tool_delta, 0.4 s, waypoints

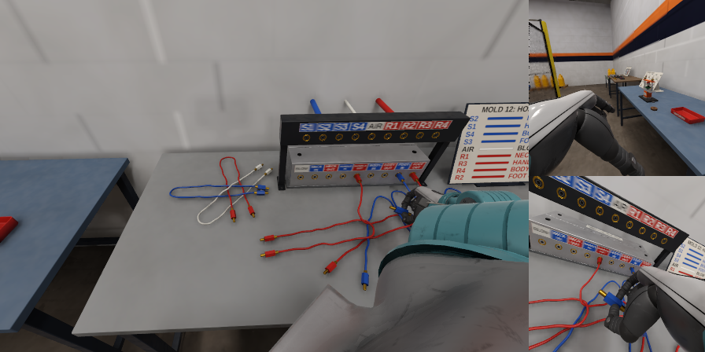R 383 493 386, -25 96 13, 39 -3 92, 3, tips 19 35 106, 18 62 107, 6 45 63. L -588 385 -141, -30 70 65, 95 25 16, 72, tips 15 12 123, 16 -106 124, 6 -44 74. Base. Head -42 42. Camera 1449, 0 67 74, 100 0 0

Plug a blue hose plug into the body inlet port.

R500525503487496533497t501511495i503488493m500500500 L500500500t500500500i500500500m500500500 B500500500 E500500
